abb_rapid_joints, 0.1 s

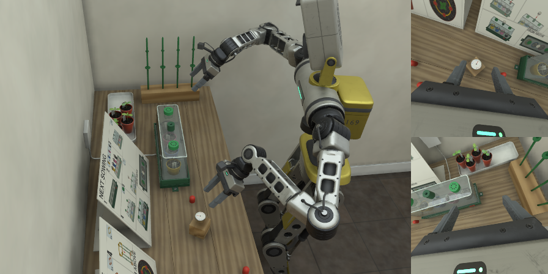R joints 72 68 -67 124 -122 73 51, 489 -259 248, 64 6 -77, 10 -100 0, 99. L joints 33 73 -42 137 -142 83 73, 414 306 174, 60 16 -78, 26 -97 0, 58. Torso joints 440. Base. Camera 478 1229 1231, -3 -76 -65, -100 -1 5
T_ROB_R: MoveAbsJ [72.2,68.2,-66.8,124.1,-122.1,72.7,51.1], vmax, fine, tool0;
T_ROB_R: g_MoveTo 99.5;
T_ROB_L: MoveAbsJ [32.9,73.3,-42.2,137.3,-141.8,82.7,72.7], vmax, fine, tool0;
T_ROB_L: g_MoveTo 58.3;
Set_torso [439.9];
Set_base [0.0,0.0,0.0];

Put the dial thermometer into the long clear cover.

T_ROB_R: MoveAbsJ [72.3,68.1,-66.8,124.0,-122.1,72.8,51.1], vmax, fine, tool0;
T_ROB_L: MoveAbsJ [32.4,72.9,-42.6,136.1,-142.6,81.8,72.3], vmax, fine, tool0;
